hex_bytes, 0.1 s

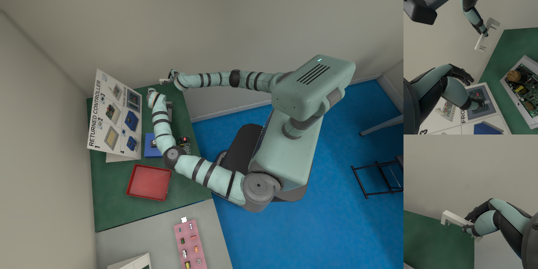R -156 874 674, -45 89 12, -1 -13 99, 9, tips 12 30 105, 18 52 107, 2 51 108. L -250 855 531, -39 92 5, 19 14 -97, 45, tips 13 -10 104, 18 -68 105, 4 -68 105. Base. Camera 1005, 3 93 36, 100 -3 0

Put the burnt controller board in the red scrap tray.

7FE8057FF800800800FFF8008008008008008008008008008F77D785A8157BB8B06F6800800800800800800800800800800800800
